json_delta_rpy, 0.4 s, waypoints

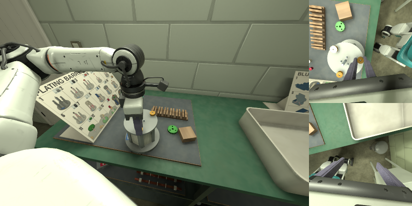R 383 -348 289, 0 0 -100, 0 -100 0, 128. L 329 233 162, 0 0 -100, -80 -59 0, 25. Head 32 38. Camera 143 46 490, 67 42 -62, 53 -85 0

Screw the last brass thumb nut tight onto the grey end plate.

{"right": {"position": {"x": 0.1, "y": 0.0, "z": -0.3}, "rotation": {"roll": 0.0, "pitch": 0.0, "yaw": -0.1}}, "left": {"position": {"x": -0.1, "y": -0.1, "z": 0.2}, "rotation": {"roll": 0.3, "pitch": -0.4, "yaw": 0.0}, "grip": 0.31}}
